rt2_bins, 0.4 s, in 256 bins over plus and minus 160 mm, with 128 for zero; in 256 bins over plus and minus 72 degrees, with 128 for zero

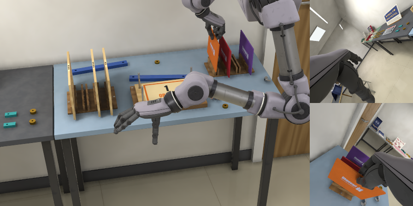R 54 -457 172, 0 -1 -100, -100 -8 0, 0, tips 15 39 124, 21 53 126, 5 53 125, -11 40 59, -27 38 54. L 432 342 310, 41 22 -89, -91 21 -36, 96, tips 15 12 123, 26 -105 124, 5 -106 125, -16 -106 122, -40 -102 103. Base. Camera 445 1501 1264, -5 -81 -59, -100 8 -3

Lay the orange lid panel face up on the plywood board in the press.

0 128 128 129 128 128 128 255 128 128 128 128 128 128 128 128 128 128 129 127 128 129 127 128 128 128 128 128 128 0 128 128 128 128 128 128 128 128 128 128 128 128 128 128 128 128 128 128
